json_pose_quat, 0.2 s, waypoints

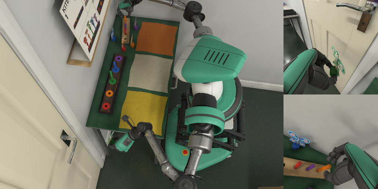R 595 -551 878, -1 0 -100, 98 -19 -1, 28, tips 15 26 124, 24 68 126, 6 68 125, -10 40 66, -21 39 60. L 516 304 883, 58 -22 -78, -37 -93 -1, 11, tips 15 -29 124, 15 -64 125, 6 -45 62, -10 -43 56, -22 -42 51. Base. Camera 278 706 2293, 8 -44 -89, -99 -14 -2
{"right": {"position": [0.595, -0.551, 0.878], "rotation": [0.004, -0.773, -0.635, 0.002], "gripper": 0.028, "thumb": [0.015, 0.026, 0.124], "index": [0.024, 0.068, 0.126], "middle": [0.006, 0.068, 0.125], "ring": [-0.010, 0.040, 0.066], "little": [-0.021, 0.039, 0.060]}, "left": {"position": [0.516, 0.304, 0.883], "rotation": [0.057, 0.928, -0.178, 0.323], "gripper": 0.011, "thumb": [0.015, -0.029, 0.124], "index": [0.015, -0.064, 0.125], "middle": [0.006, -0.045, 0.062], "ring": [-0.010, -0.043, 0.056], "little": [-0.022, -0.042, 0.051]}, "base": [0.000, 0.000, 0.000]}

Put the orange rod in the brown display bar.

{"right": {"position": [0.595, -0.552, 0.864], "ring": [-0.010, 0.041, 0.065]}, "left": {"gripper": 0.000, "thumb": [0.015, -0.041, 0.121], "index": [0.017, -0.052, 0.122], "ring": [-0.010, -0.043, 0.055], "little": [-0.022, -0.042, 0.050]}}
